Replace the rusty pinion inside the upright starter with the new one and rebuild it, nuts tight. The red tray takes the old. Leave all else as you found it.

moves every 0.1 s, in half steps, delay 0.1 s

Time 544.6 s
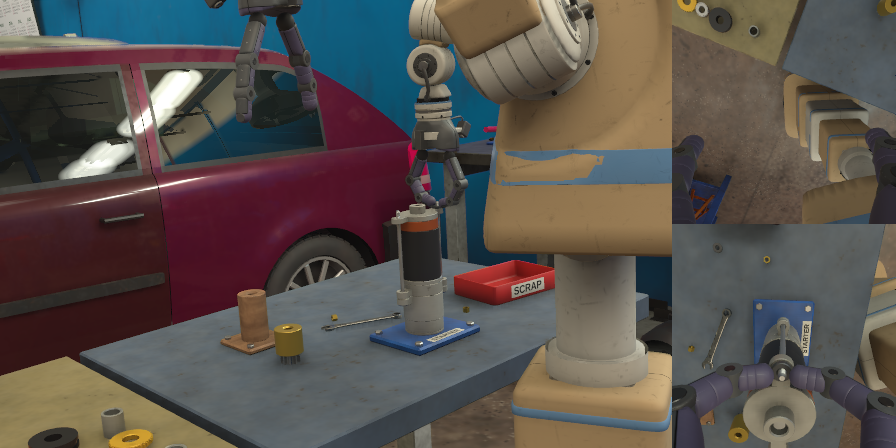C511 R539564592500600500565500424010t500484630i500511631e571469628 L484510482500600500543500590126t500575646i500426647e504437428

Rt500504499i500495498
hold
hold
hold
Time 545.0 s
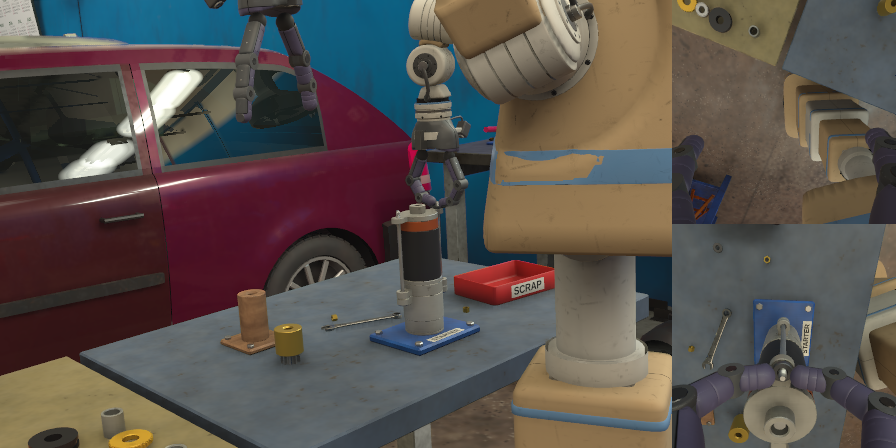C511 R539564592500600500565500424010t500485630i500512631e571469628 L484510482500600500543500590126t500575646i500426647e504437428

hold
R501496498
R501490498
R503486499
R503484499
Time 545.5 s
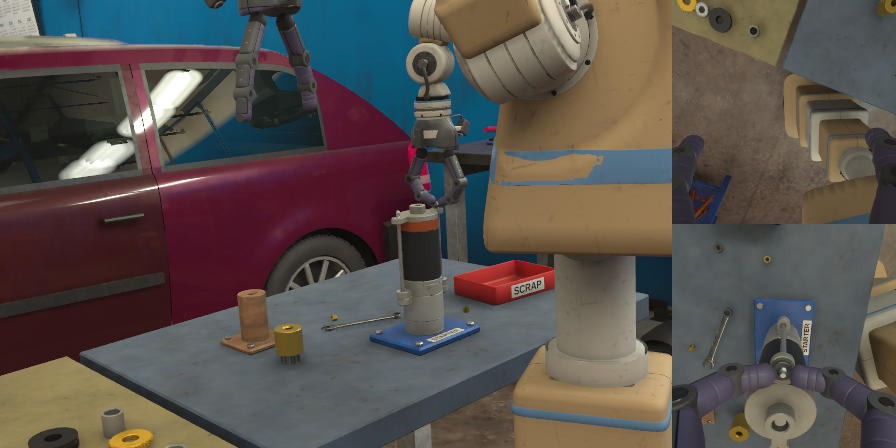C511 R539562592500600500565500424009t500486630i500511631e572468628 L484510482500600500543500590126t500575646i500426647e504437428

R503482499
R503486499
hold
hold
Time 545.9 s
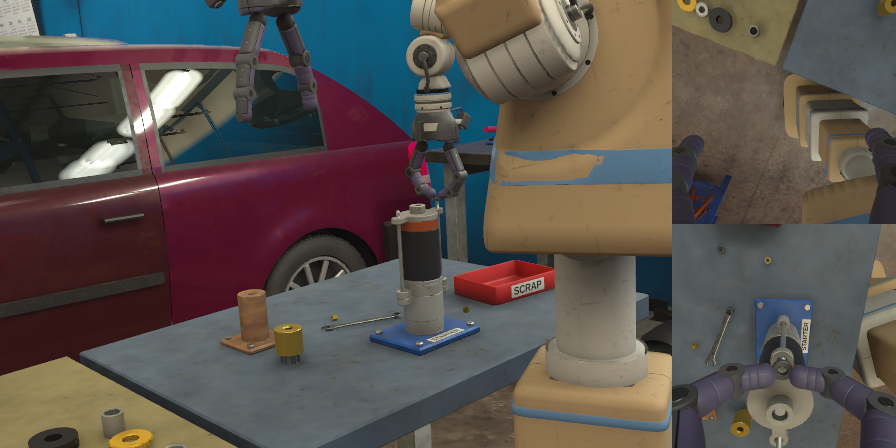C511 R539560592500600500565500424009t500486630i500511631e573467627 L484510482500600500543500590126t500575646i500426647e504437428

R500480500
R498464506500498500500
R489464536500494500500
R478476569500488500500
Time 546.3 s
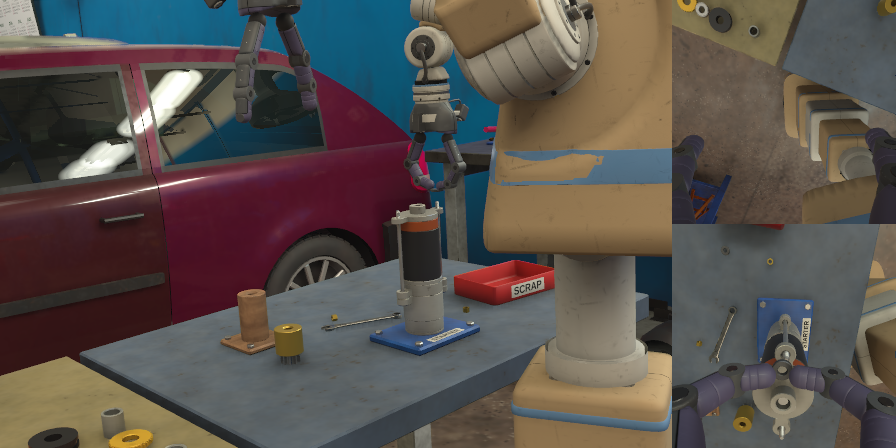C511 R538555595500600500567500425009t500486630i500511631e576465628 L484510482500600500543500590126t500575646i500426647e504437428

R472502585500484500500e519510513
R472532584500482500500
R480566563502482501500
R487592542502482501500
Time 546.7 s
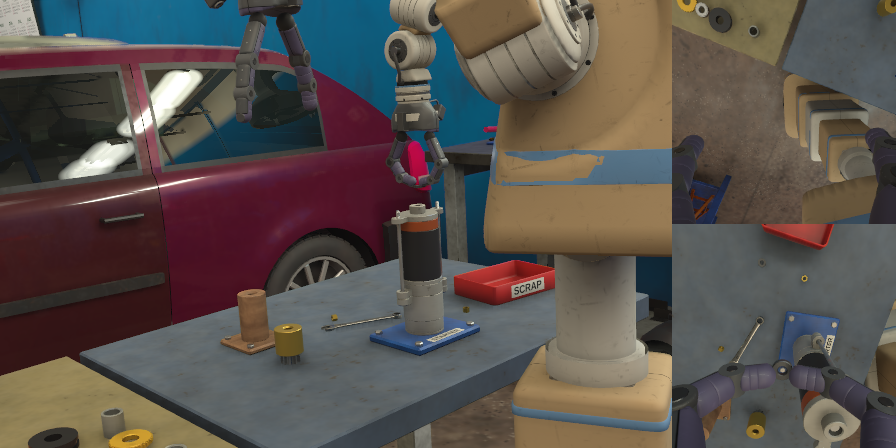C511 R532564613501600499576499435009t500486630i500511631e578470631 L484510482500600500543500590126t500575646i500426647e504437428

R492604529501484503500e477572517
R491606524503484503500e476584515
R493608525503482503500e476586508
R493608525502482501500
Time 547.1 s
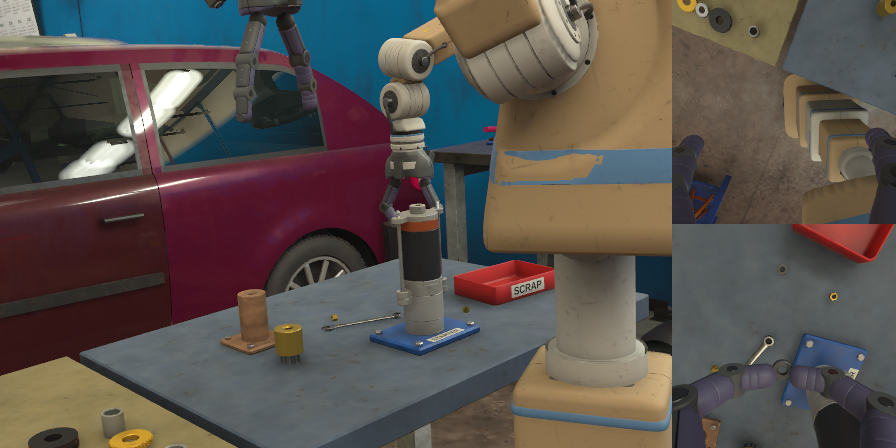C511 R530587619501600499584499446009t500486630i500511631e573486634 L484510482500600500543500590126t500575646i500426647e504438428

R491606524501484503500e479578499
R492600523501484503500e482580496
R496586518501488503500e486566493
R499568510501492503500e481544489
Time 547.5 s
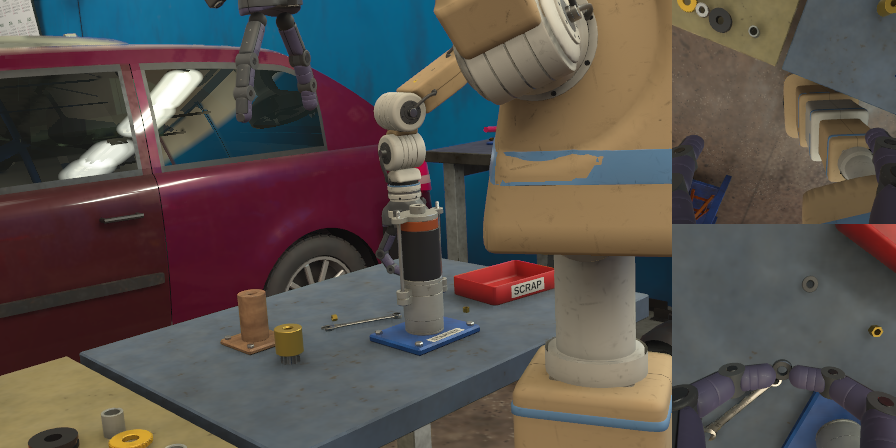C511 R528605624501600499589499454009t500486630i500511631e569501634 L484510482500600500543500590126t500575646i500426647e504437428

R499550502e482532490
R500536500e486528491
R501518498
hold
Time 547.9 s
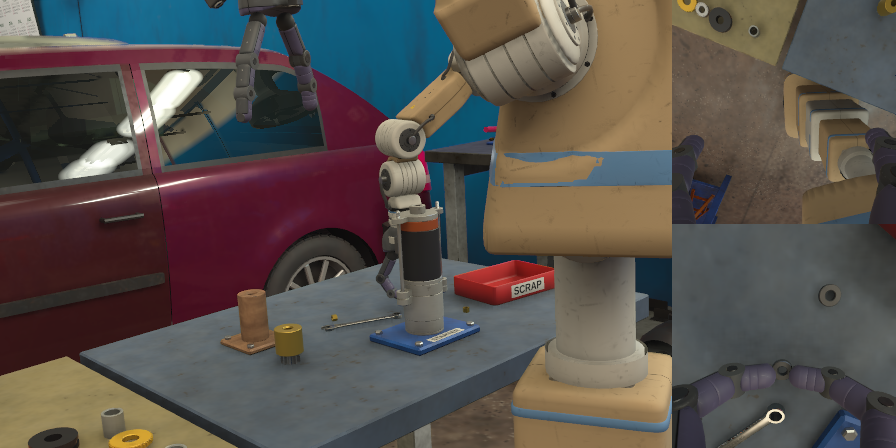C511 R528614625500600500589500455009t500486630i500511631e567506632 L484510482500600500543500590126t500575646i500426647e504437428

hold
hold
Rt500504498
R503498499
R503506499
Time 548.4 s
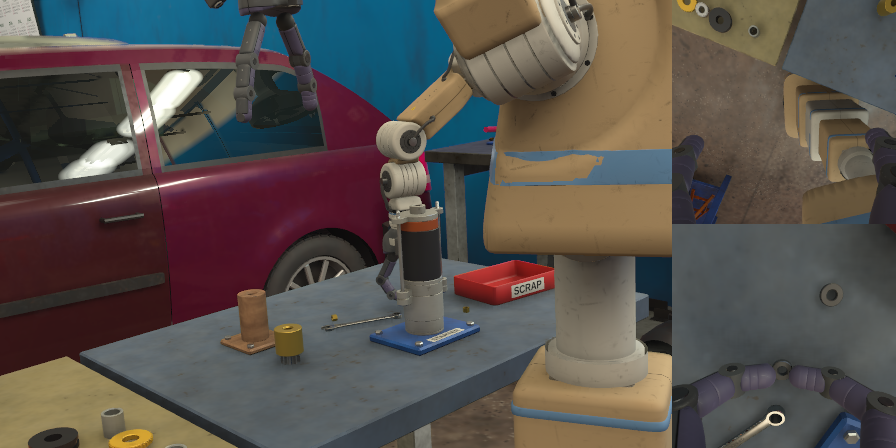C511 R528614625500600500589500455009t500486630i500512631e567506632 L484510482500600500543500590126t500575646i500426647e504437428

R501512498
R501512498
R501506498
R503502499
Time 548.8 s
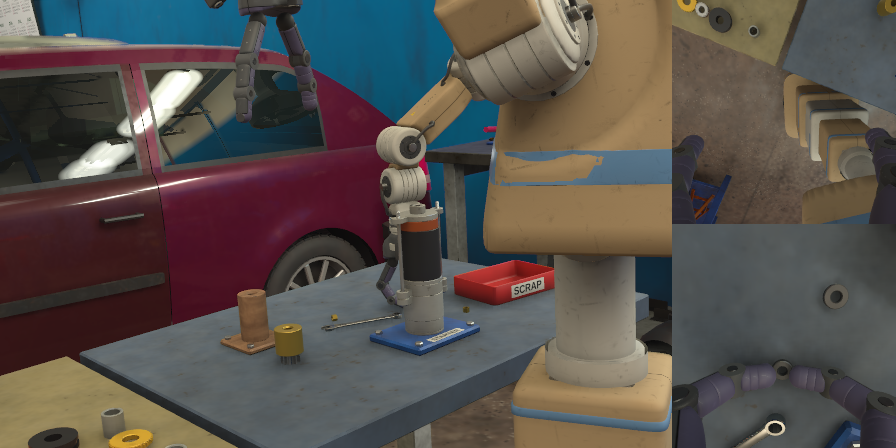C511 R528617625500600500589500455009t500486630i500512631e567508631 L484510482500600500543500590126t500575646i500426647e504437428

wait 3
Rt500502499i500497499
Rt500500501i500499500
Rt500498500i500502500
Rt500495500i500505500
Rt500490501i500510500
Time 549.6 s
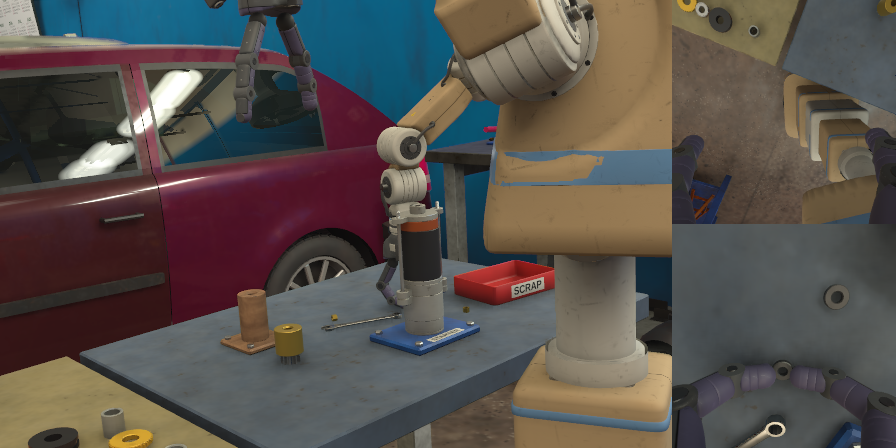C511 R528617625500600500589500455013t500484630i500513631e567508631 L484510482500600500543500590126t500575646i500426647e504438428

Rt500494500i500508500
hold
hold
hold
hold
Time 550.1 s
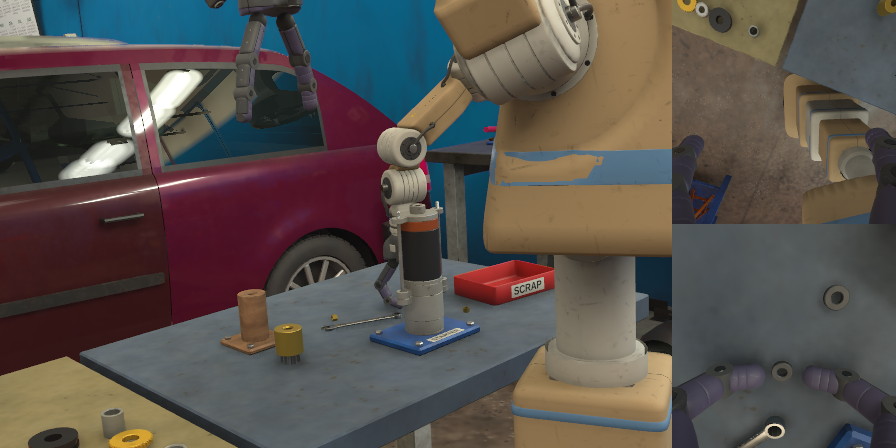C511 R528617625500600500589500455027t500478630i500521631e567508631 L484510482500600500543500590126t500575646i500426647e504437428

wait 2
R501484498
R501472498
R501468498
R501470498
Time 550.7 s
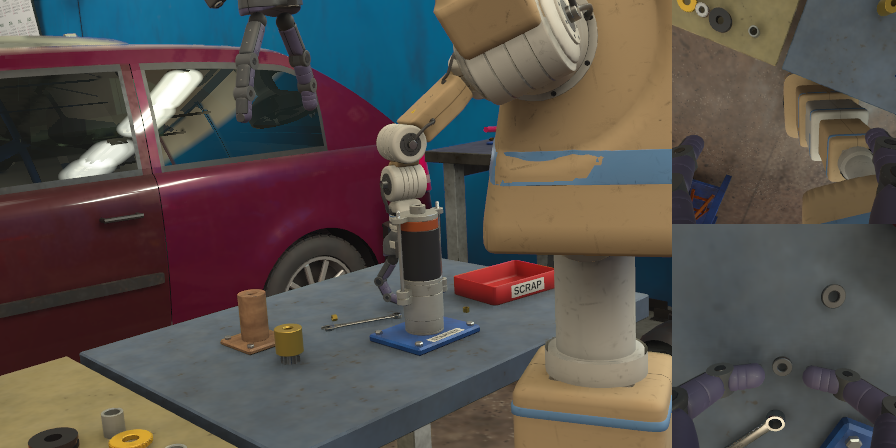C511 R528614625500600500589500455027t500478630i500521631e568506632 L484510482500600500543500590126t500575646i500426647e504437428

R501478498
hold
hold
hold
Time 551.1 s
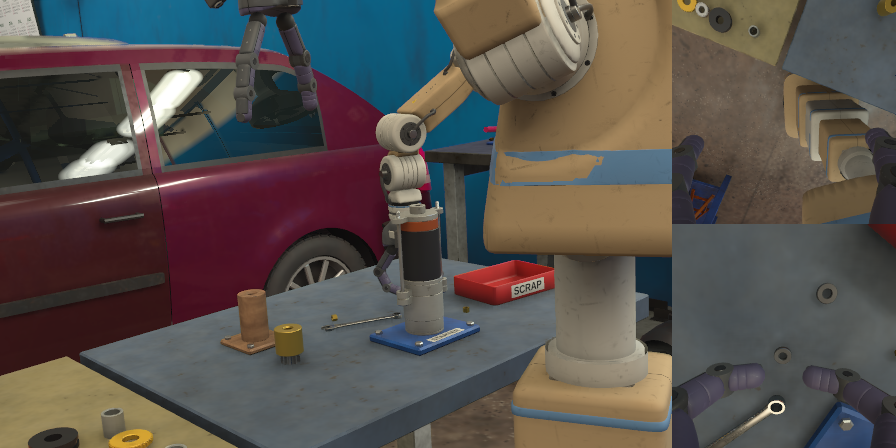C511 R528611625500600500589500455027t500478630i500521631e568504633 L484510482500600500543500590126t500575646i500426647e504437428

Rt500498502i500502502
Rt500488511i500513511
Rt500471517i500532517
Rt500460514i500540514
Rt500462504i500535505
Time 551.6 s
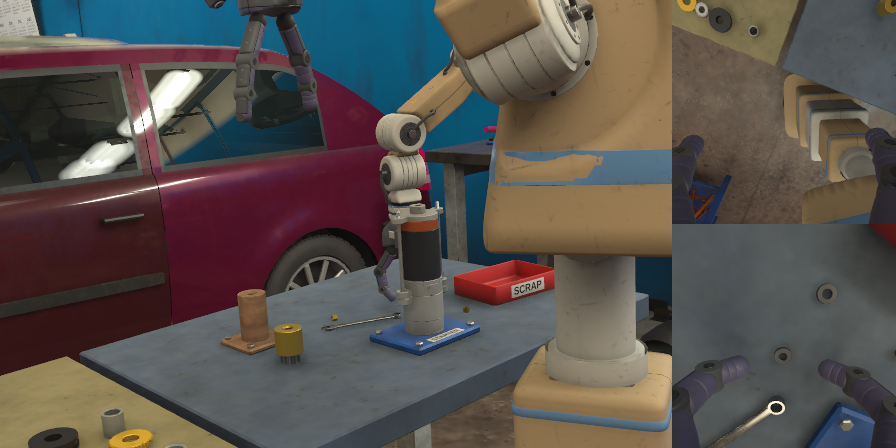C511 R528611625500600500589500455084t500450647i500550648e568504633 L484510482500600500543500590126t500575646i500426647e504437428

Rt500476499i500524499
Rt500489498
hold
hold
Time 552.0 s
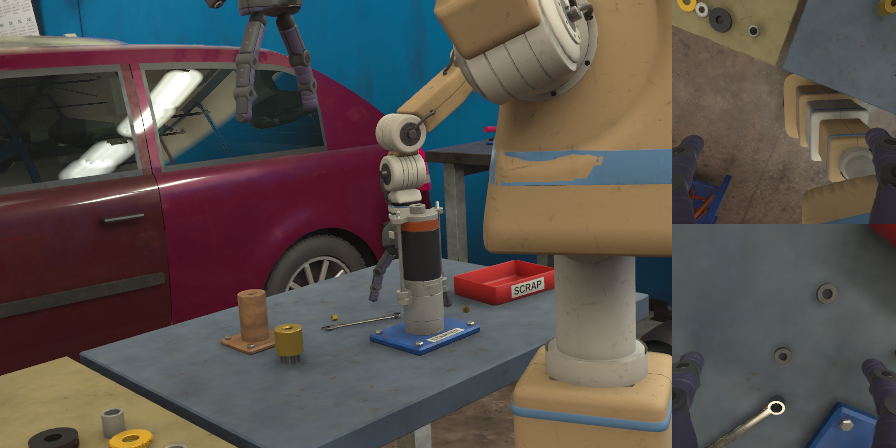C511 R528611625500600500589500455126t500426646i500574647e568504633 L484510482500600500543500590126t500575646i500426647e504437428

R501482496500498500500t500512500i500488500
R502462494500494500500
R502436488500486500500t500511499i500490499
R503418480500476500500t500507499i500490499
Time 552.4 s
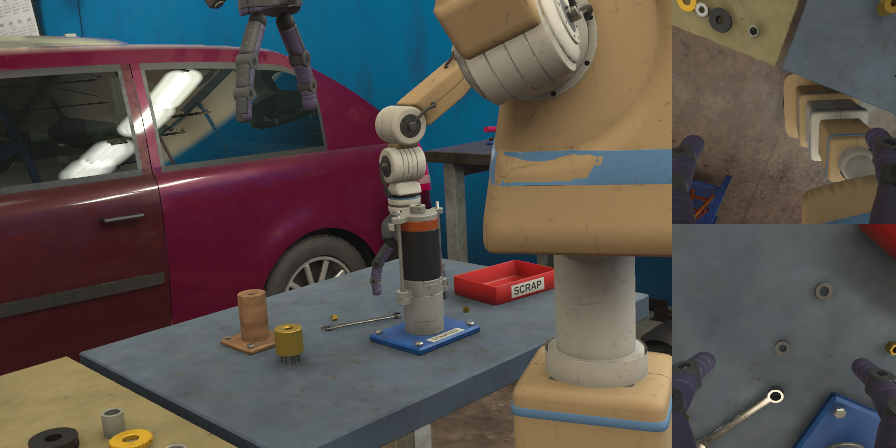C511 R528601623500600500593500462105t500439646i500561647e570500634 L484510482500600500543500590126t500575646i500426647e504437428

R503410473500468500500t500506500i500489500
R504414470501466498500t500505500i500488500
R503418469501464498500t500505500i500488500
R503420469501464498500t500507500i500488500e499446491
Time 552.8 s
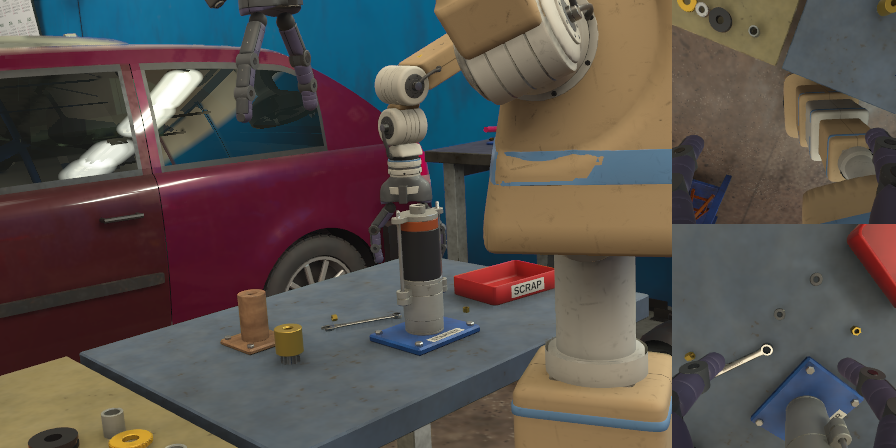C511 R528585618499600500599501484086t500445646i500548647e572489634 L484510482500600500543500590126t500575646i500426647e504437428

R503418469499464497500t500508500i500488500e500444489
R503418469498464499500t500508500i500488500
R504420470500464500500t500508500i500488500
R504420470501464498500t500508500i500488500
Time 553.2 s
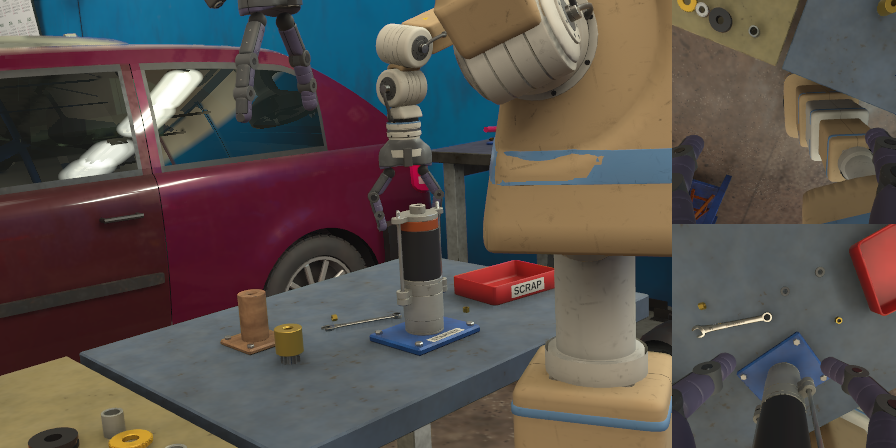C511 R529568612499600500599501511063t500455646i500534647e574477632 L484510482500600500543500590126t500575646i500426647e504437428

R503422467499464497500t500508500i500495500e499446478
R503424463498464499500t500511500i500495500e501438473
R505438457500464500500t500512500i500497500e497448471
R504452446500464500500t500505500i500498500
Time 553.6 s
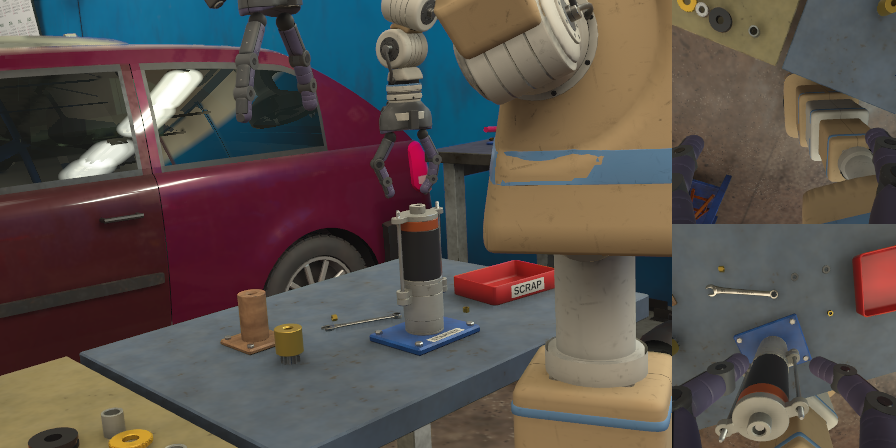C511 R529552603499600500591500540040t500469646i500527647e575465628 L484510482500600500543500590126t500575646i500426647e504437428

R506470434499466497500t500503499i500492498
R507486428499466497500t500504500i500499500
R506504430500468500500t500504499i500496499
R504518440500474500500t500503500i500502501
